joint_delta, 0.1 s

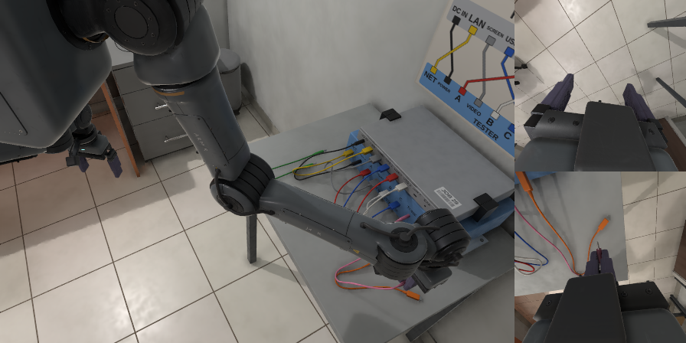R joints 2 12 106 83 -46 -91 -6, 17 -703 885, 6 -8 -99, -81 -59 0, 8. L joints -23 12 -37 109 37 -82 2, 220 120 820, 0 0 -100, 0 -100 0, 94. Torso joints 577. Base. Camera -342 -443 1604, 63 12 -77, 19 -98 1

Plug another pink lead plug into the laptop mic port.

R528504474526505465512493 L501500501500500500500500
